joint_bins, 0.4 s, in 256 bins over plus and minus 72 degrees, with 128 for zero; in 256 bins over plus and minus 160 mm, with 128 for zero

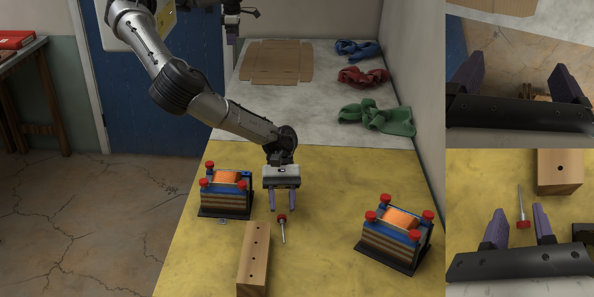R joints 69 58 -109 85 36 -83 -45, 490 -555 56, 8 -76 -64, -99 -10 0, 37. L joints -19 62 8 144 64 -104 44, 263 364 179, 0 0 -100, 0 -100 0, 94. Torso joints 403. Base. Camera 488 -1437 793, -13 83 -54, 99 13 -4

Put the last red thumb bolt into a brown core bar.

125 125 128 123 127 131 129 100 128 128 128 128 128 128 128 255 128 128 128 128
